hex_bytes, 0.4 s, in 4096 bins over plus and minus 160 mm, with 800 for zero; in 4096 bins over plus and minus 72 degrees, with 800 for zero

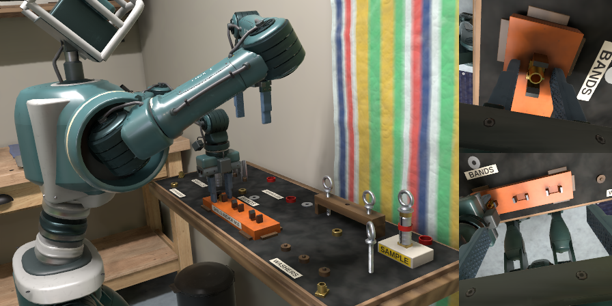R 39 200 1097, 0 100 0, 48 0 -88, 110. L -57 435 1201, 0 100 1, 88 0 48, 36. Base. Camera 484, -2 25 97, 100 8 0

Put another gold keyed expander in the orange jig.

80080080080080080000084D80E7177F380D81EACD800800800
